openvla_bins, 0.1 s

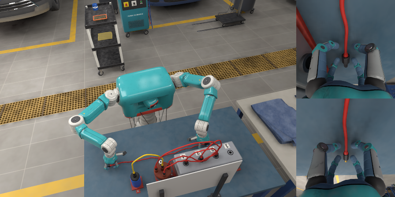R -236 423 1276, -7 73 68, -52 56 -65, 38, tips 0 -25 123, 26 0 123, 0 27 123, -27 0 123. L 368 303 1336, 24 65 72, -81 -27 51, 46, tips 0 29 123, 30 0 123, 0 -31 123, -31 0 123. Base. Camera 1213, -6 -69 -72

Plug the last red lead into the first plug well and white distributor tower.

128 128 128 128 128 128 36 128 130 128 126 128 128 128 126 128 130 128 128 128 128 128 128 128 128 52 128 126 128 126 128 128 128 130 128 130 128 128 128 128 128
